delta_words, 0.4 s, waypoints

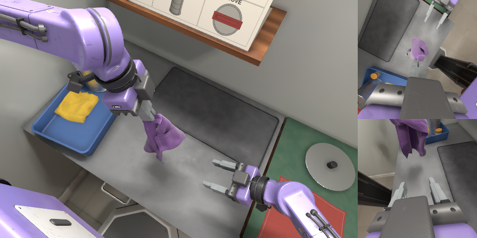R 124 620 133, -75 54 39, 46 0 89, 60. L -54 418 222, 29 96 -6, -18 0 -98, 2. Base. Camera 798, 4 89 45, 100 -4 0

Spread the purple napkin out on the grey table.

R left 16 up 8 away 8 tipaway 2 tipleft 4 L left 4 up 31 away 5 tipnear 1 cw 14 tipright 3 close 2 B500500500
